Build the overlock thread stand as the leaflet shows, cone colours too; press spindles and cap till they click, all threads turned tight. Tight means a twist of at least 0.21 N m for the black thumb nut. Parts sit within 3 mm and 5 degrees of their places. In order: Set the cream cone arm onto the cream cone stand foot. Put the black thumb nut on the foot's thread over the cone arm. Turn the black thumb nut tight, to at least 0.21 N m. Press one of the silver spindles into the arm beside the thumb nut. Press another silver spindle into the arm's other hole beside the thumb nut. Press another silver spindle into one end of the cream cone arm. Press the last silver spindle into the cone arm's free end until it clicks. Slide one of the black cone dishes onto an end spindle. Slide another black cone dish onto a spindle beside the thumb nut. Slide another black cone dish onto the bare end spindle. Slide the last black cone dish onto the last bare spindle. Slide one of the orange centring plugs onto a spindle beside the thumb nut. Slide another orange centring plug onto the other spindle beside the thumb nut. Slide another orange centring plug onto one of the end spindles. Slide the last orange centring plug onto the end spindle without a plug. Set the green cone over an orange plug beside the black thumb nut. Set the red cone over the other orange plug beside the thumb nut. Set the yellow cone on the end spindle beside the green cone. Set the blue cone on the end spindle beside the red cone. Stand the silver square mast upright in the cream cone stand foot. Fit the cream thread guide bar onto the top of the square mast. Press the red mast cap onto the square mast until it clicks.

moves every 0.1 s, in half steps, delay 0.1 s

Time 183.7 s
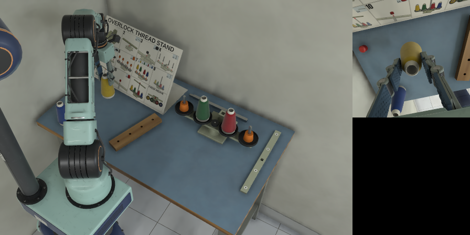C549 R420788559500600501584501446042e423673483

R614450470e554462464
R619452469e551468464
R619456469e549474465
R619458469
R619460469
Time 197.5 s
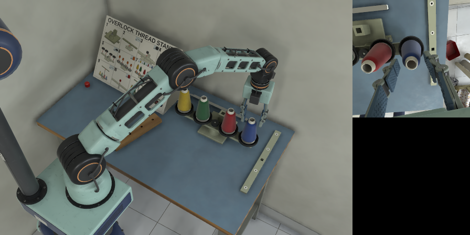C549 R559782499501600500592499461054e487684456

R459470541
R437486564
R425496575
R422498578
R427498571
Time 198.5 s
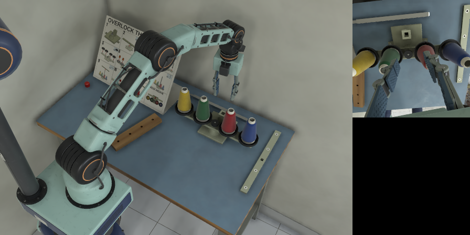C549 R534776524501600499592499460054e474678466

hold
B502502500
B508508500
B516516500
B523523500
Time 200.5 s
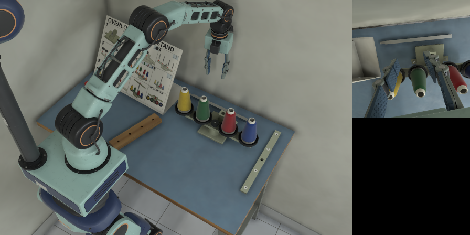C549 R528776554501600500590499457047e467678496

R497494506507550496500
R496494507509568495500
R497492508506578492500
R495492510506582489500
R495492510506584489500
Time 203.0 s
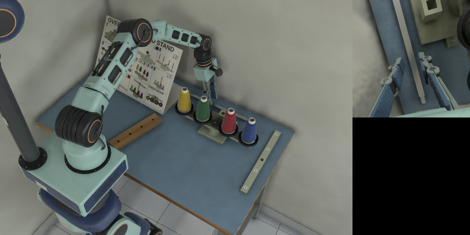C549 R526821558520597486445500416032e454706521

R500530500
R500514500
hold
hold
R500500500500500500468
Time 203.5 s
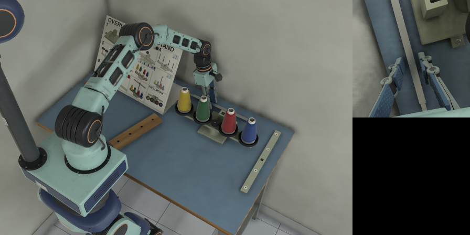C549 R526825558520597487445500416032e455709521

hold
hold
hold
hold
hold
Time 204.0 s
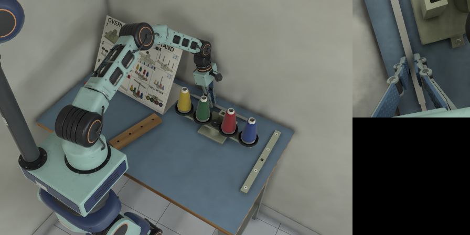C549 R526825558520597487445500416013e455709521

R500496500
R500484500
R500466500
R499446499
R497436497
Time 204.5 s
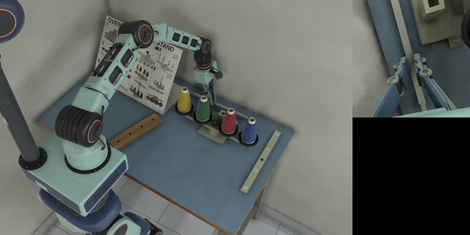C549 R526819558520597487445500416013e454704520

R499446499
R500462500
R501482499
hold
R500500500
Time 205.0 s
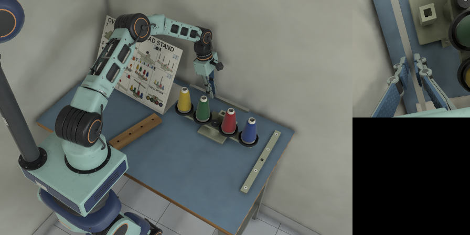C549 R526810558520597487445500416013e452698519

hold
R500496500
R499476499503502503500
R497450500505508509500
R493416501515526519500
R489394502526542531500
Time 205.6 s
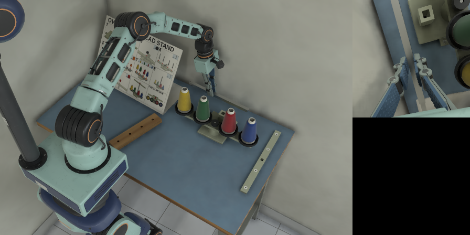C549 R525803558515598489441500419013e454692515

R490374498537552537500
R497370494543554537500
R510374485548556531500
R526380473553558527500
R541388456557558523500
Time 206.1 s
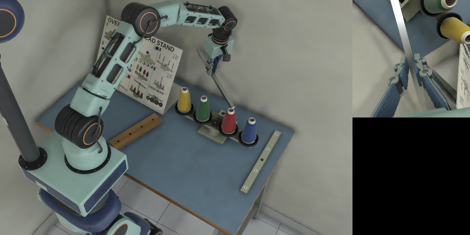C549 R525770556489596527410502457013e463670492

R547402445557558518500
R536436436558558509500e486436400
R521470431558558503500
R507506434552552498500e495464409
R501530442545546496500e518488417
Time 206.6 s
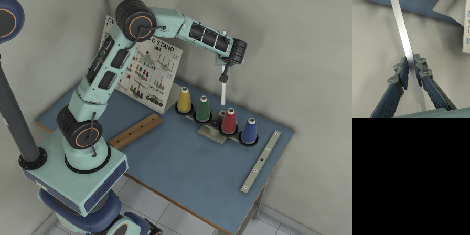C549 R534753539508565575401501510013e461654464

R502544452543544493500e539510431
R508548462540542487500e558532462
R519548471537542484500e569552495
R523542478527534485500e566556512
R520530484519524488500
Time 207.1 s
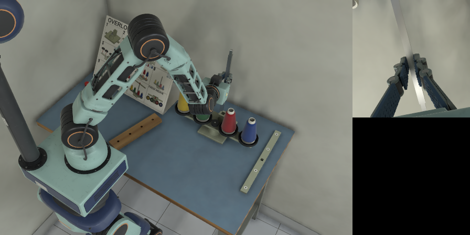C549 R536765528545531584412499548013e476663457

R510514493510514493500
hold
hold
R500498500
R499500501
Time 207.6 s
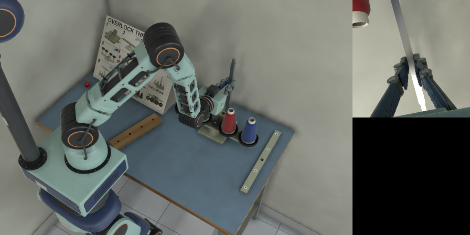C549 R538768527554524581417500555013e480667458

R488506505
R477510511500498500500
R480516511
R488520505
R496522501
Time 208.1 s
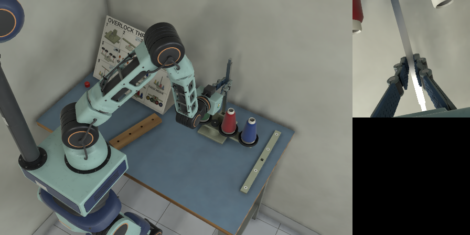C549 R535771529553524581416500554013e481669460

R500518500
R500512500
hold
hold
hold
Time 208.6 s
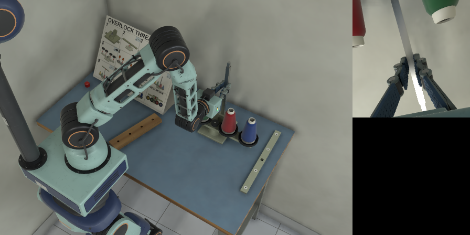C549 R534774529553524582416500554013e483671460

R500516500
R500532500
R500540500
R500536500
R499528499
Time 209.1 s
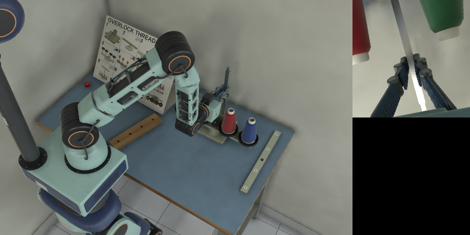C549 R534782529553524582416500554013e488678462

R500518500
R500508500
hold
R500502500499500501500
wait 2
R499502499500500500512
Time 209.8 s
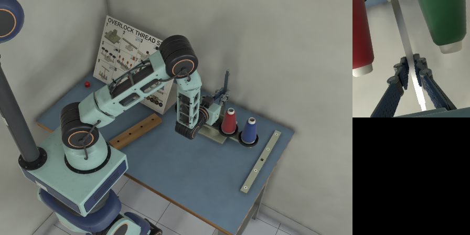C549 R534784529553524582416500554013e489680462

hold
hold
hold
R499500499
R491496484
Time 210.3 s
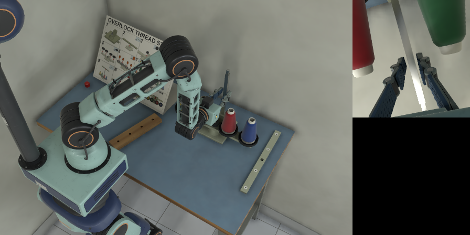C549 R534784529553524582416500554025e490681462

R480490467499500501500
R480482453494500503500
R493480449488500508500
R520476448474498519500
R546474444461498526500
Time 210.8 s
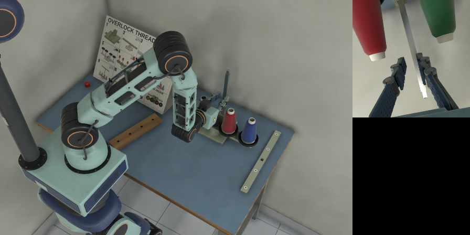C549 R532780517550536579416499554025e482669457

R554476444457500527500
R550484448461500526500
R547486451462500524500
R544490451464500523500e471482508
R544492451462500521500e483496538
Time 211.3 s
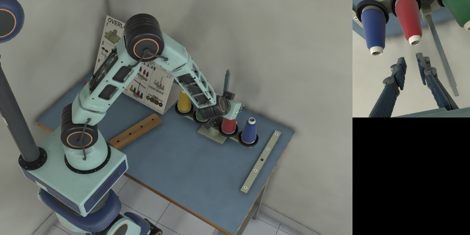C549 R546775503537571560416499554025e467655453

R543496452464500523500e495508562
R543498449464500523500e507520572
R547510439458500525500e527544576
R558526424448500532500
R558554424446502534500
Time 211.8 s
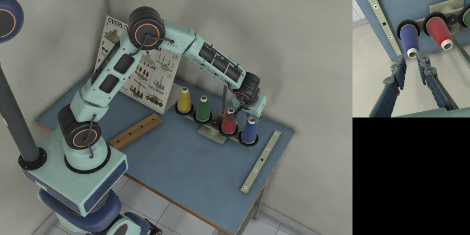C549 R560775487517595527415500553025e472665471

R547584437455502528521
R530608456468500519500
R518622469481500512500
R508622482490500507500
R503614492
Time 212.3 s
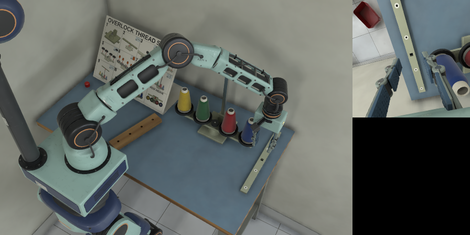C549 R568803476500600501415499553046e490693480

R500588497499500499500
R499560499
R499534501
R499512501
hold
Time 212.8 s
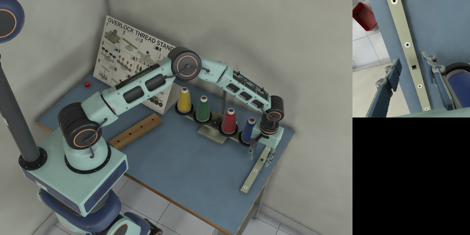C549 R568817475500600500415500553046e493702480

R500500500
hold
R501514501
R503532500
R503542500
R501534499500498500470
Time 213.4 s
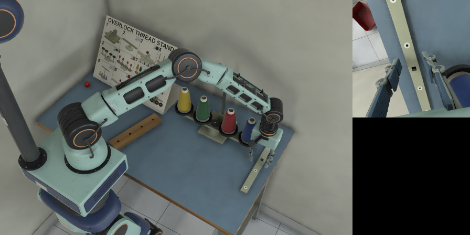C549 R569822475500600500415500553046e495706480

R501520499
R501508499
R500502500
hold
hold
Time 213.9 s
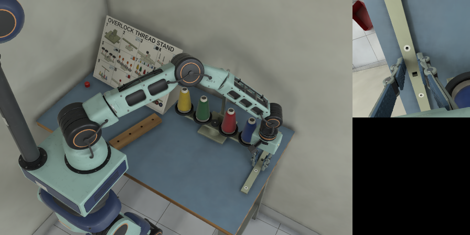C549 R569826475500600500415500552025e495708480

hold
R499486501
R499464501
R498432504500496500500
R497402508500492500500
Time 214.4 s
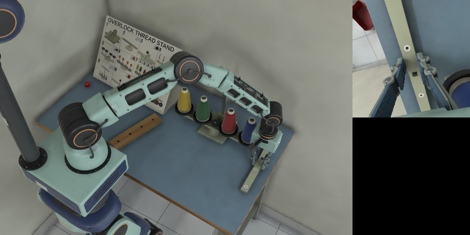C549 R569821475500600500415500552025e493702480

R495384513500488500500
R494374514500486500500
R491370519501482501500
R485372525500476503500
R483376532499470501500
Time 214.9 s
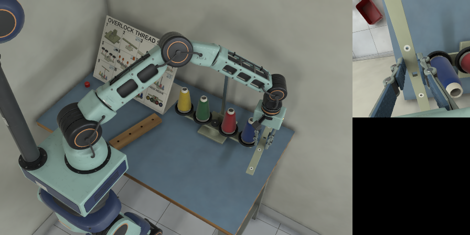C549 R566788480500600500408500540025e484683480

R480380540500462500500
R476384550501454501500
R468388557501446501500
R465398565501438501500
R462408574500432500500
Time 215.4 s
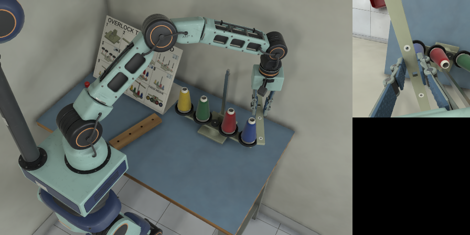C549 R560757492500600500400500498025e473670479

R458428581500424500500
R456454582501422501500
R458478581501422501500
R459502574501430501500
R465514562501442501500
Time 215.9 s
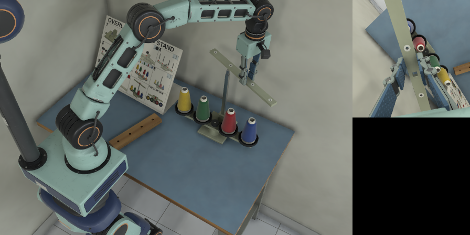C549 R548743514500600500426500433025e466665482

R477516543501460501500
R488510522501478501500
R496504507500492500500
R500500500
hold
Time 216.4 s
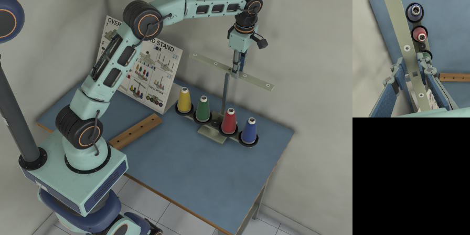C549 R543746522500600500446500416025e465666484

hold
R501502513
R497506532
R497512538501500499500
R498518530
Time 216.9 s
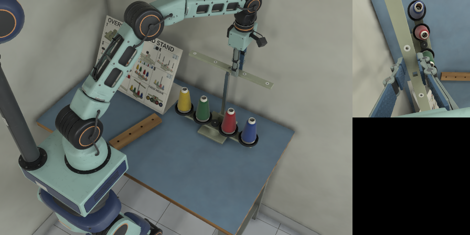C549 R543747527500600500445500416025e466668486

R500524514
R500532506
R499532501
R500526500
R500516500
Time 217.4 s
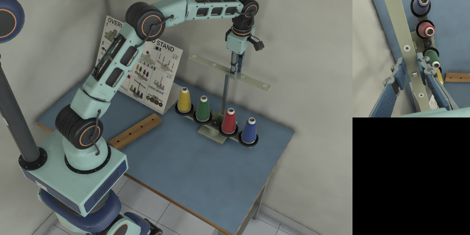C549 R543755529501600500445501416025e466670488

hold
hold
R500504500499500499513
hold
hold
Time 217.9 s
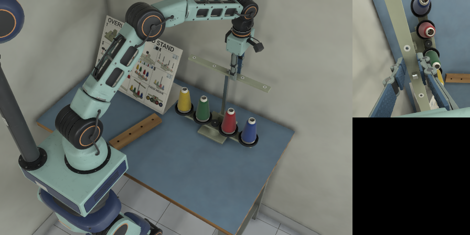C549 R543756529501600500445501416033e466670488

hold
R500494500
R500476500
R497458500
R483454505500496500500
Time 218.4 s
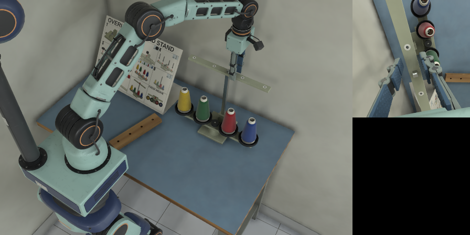C549 R543751529501600500445501416038e465669488

R460462516500490500500
R427478530501480501500
R401488540501472501500
R387494546500468500500
R378496548501466499500
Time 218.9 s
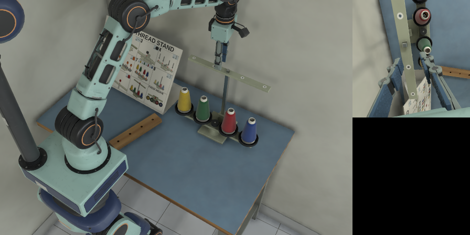C549 R522745537501600501463502407038e452659486

R377498547501466499500
R380502547501466501500
R381512548500466503500
R378524548501466501500
R384534546501466501500
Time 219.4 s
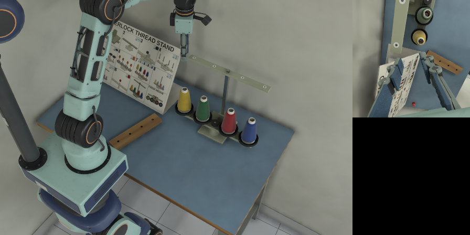C549 R489748550501600503494503400038e437651482

R385544544501468501500
R391554544501470501500
R394558542501470501500
R394564542501470501500
R397568542501470501500
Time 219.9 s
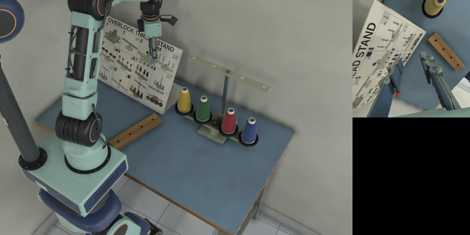C549 R460762562500600504524504403038e430652487

R397570542501470501500
R398568540501472501500
R397568539503472503500
R400568539504472502500
R398570540503470500500
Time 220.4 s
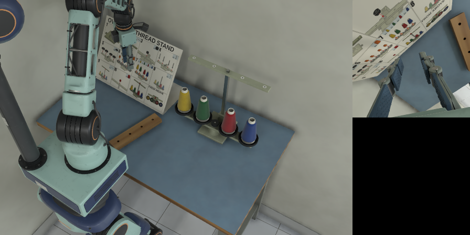C549 R432781573498600504549505413038e424660499

R397570542501470501500
R397570542501472501500
R398570540501472501500
R397568539503472503500
R400568539503472503500
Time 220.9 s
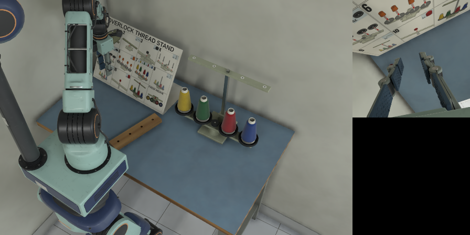C549 R403800584496600504571506429038e414674514

R404566538501472501500
R414560534501476501500
R438542525503482500500
R460526516504488502500
R480512508
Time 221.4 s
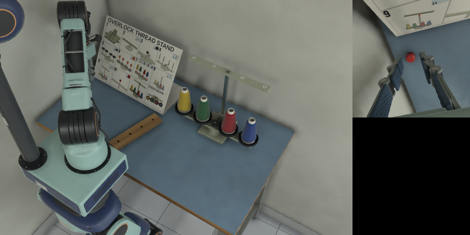C549 R384814592495600504583506445038e405689523

hold
hold
hold
R502512496
R500526492
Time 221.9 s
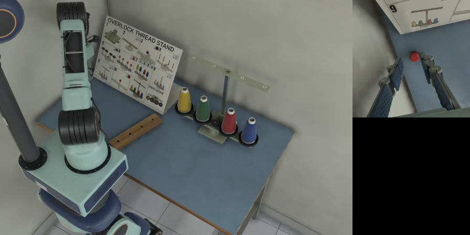C549 R383815592494600504583507445038e404690523

R500536492
R499538496
R500532497
R499520499500500500474
hold
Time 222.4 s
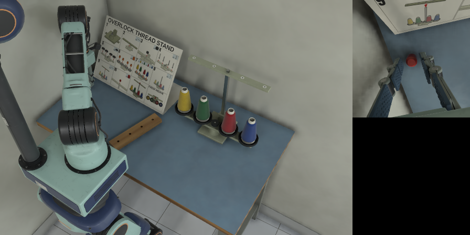C549 R383824590494600504583507445038e404694525

R500502500
hold
hold
hold
R501496499
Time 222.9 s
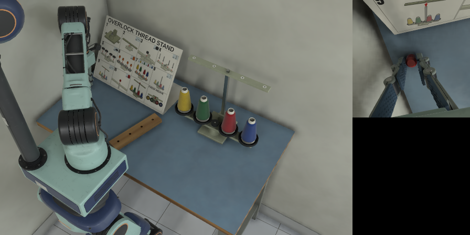C549 R383824590494600504583507445023e404695525

R509480497
R521460494
R547440483
R574430474497500500500
R593424468
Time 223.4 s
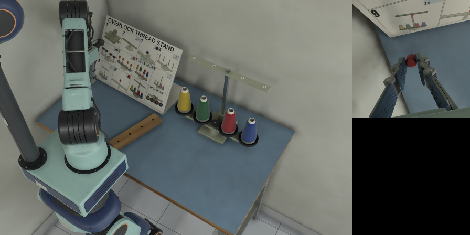C549 R393812587494600505583507445023e410683520

R599422465
R599422465497500497500
R600422467
R600422467
R599424468
